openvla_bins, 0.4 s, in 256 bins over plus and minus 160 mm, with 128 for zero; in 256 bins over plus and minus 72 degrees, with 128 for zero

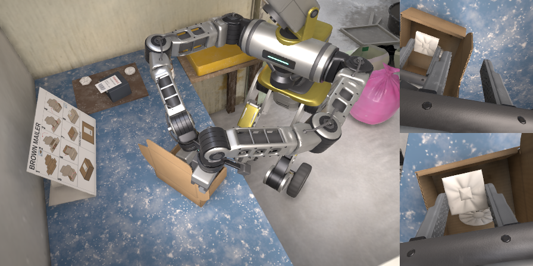R 10 122 1019, 30 72 63, -61 65 -45, 49. L 20 137 855, -5 55 84, -49 71 -50, 40. Base. Camera 975, -5 -61 -79

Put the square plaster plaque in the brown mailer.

130 145 149 128 128 128 100 128 128 128 128 128 128 93 128 128 128
